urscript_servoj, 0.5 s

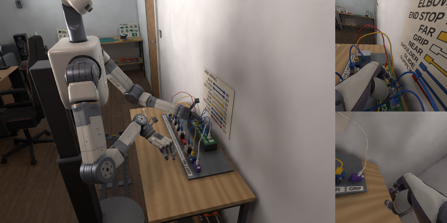R joints 0 33 -51 122 -37 -104 87, 380 -238 151, 19 -28 -94, 71 -62 33, 12, tips 15 28 124, 15 66 125, 6 43 74, -10 40 66, -21 39 59. L joints 33 -2 -46 54 -33 -81 155, 666 125 111, 71 1 -71, 3 -100 2, 5, tips 13 -33 124, 16 -59 125, 6 -45 62, -10 -43 56, -22 -42 51. Torso joints 885. Base. Camera 212 -1040 850, 18 86 -48, 97 -22 -4
servoj([-0.0074, 0.5700, -0.8871, 2.1318, -0.6494, -1.8143, 1.5242]) # right
rq_move(224) # right
set_thumb([0.015, 0.028, 0.124]) # right
set_index([0.015, 0.066, 0.125]) # right
set_middle([0.006, 0.043, 0.074]) # right
set_ring([-0.010, 0.040, 0.066]) # right
set_little([-0.021, 0.039, 0.059]) # right
servoj([0.5836, -0.0263, -0.8023, 0.9500, -0.5712, -1.4163, 2.7053]) # left
rq_move(243) # left
set_thumb([0.013, -0.033, 0.124]) # left
set_index([0.016, -0.059, 0.125]) # left
set_middle([0.006, -0.045, 0.062]) # left
set_ring([-0.010, -0.043, 0.056]) # left
set_little([-0.022, -0.042, 0.051]) # left
set_torso([0.885])
set_base([0.000, 0.000, 0.0000])

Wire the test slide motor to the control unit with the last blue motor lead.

set_index([0.015, 0.067, 0.125]) # right
servoj([0.6165, -0.0255, -0.8532, 0.8941, -0.4993, -1.4181, 2.7725]) # left
rq_move(255) # left
set_thumb([0.015, -0.044, 0.121]) # left
set_index([0.017, -0.048, 0.121]) # left
set_ring([-0.010, -0.043, 0.055]) # left
set_little([-0.021, -0.042, 0.051]) # left
set_base([0.000, 0.000, -0.0001])
